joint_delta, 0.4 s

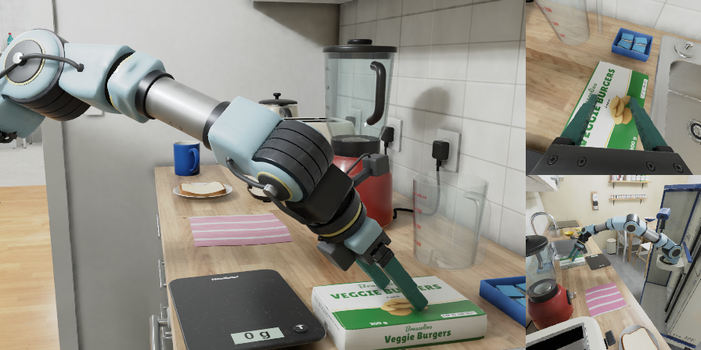R joints 59 54 -30 61 68 53 103, 500 -864 50, 57 -34 -75, -51 -86 0, 60. Torso joints 595. Camera -129 -1054 338, 83 52 -21, 54 -84 1

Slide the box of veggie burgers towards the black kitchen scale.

R433463508580498446502501
